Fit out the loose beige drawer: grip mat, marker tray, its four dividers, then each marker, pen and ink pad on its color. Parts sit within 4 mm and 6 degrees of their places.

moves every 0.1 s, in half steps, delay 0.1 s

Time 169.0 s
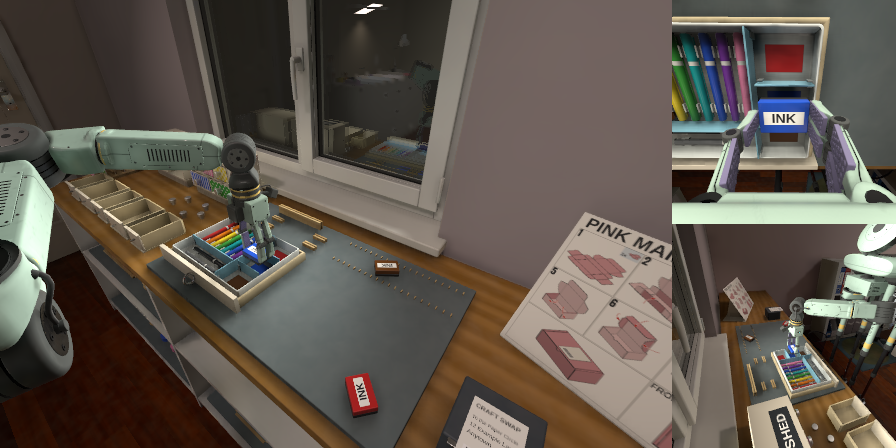C533 R453622403500600500579500439062e367554376

R501536502
R500534500
R500528500
R500522500
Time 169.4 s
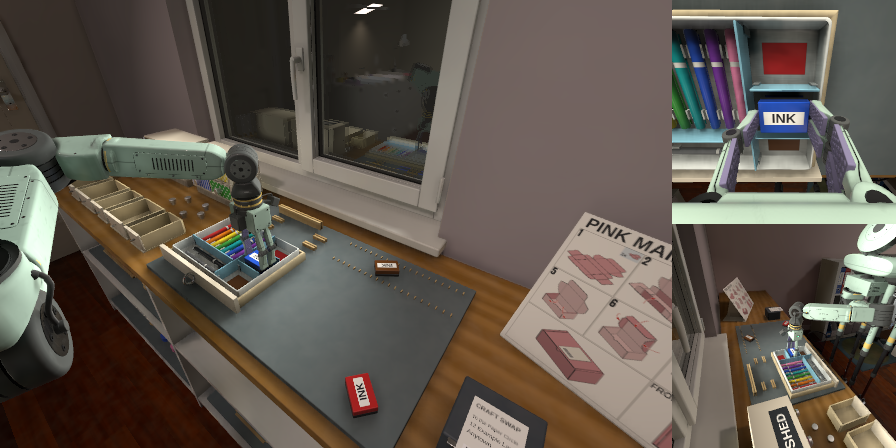C533 R453629403500600500579500438062e367557377

R500514500
R500508500
hold
R500500500500500500510
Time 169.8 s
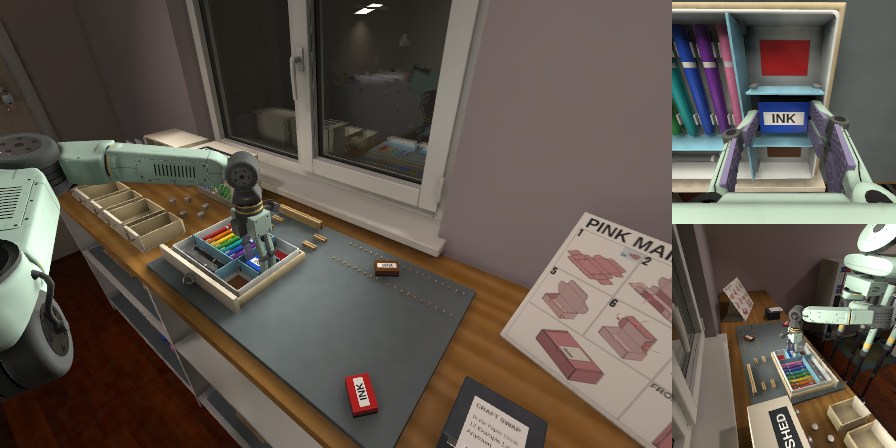C533 R453631403500600500579500438062e367558378

R500500500500500500505
hold
hold
hold
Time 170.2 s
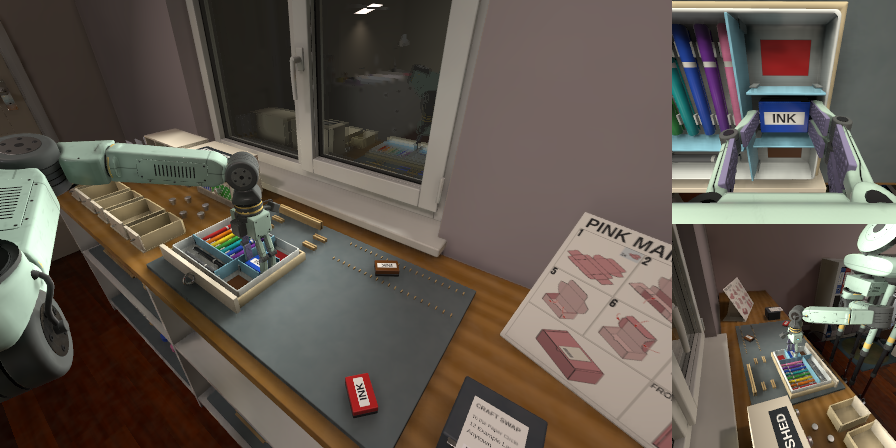C533 R453632403500600500579500439065e367558378

hold
R502482499
R503464498500502500500
R512452486500506500500
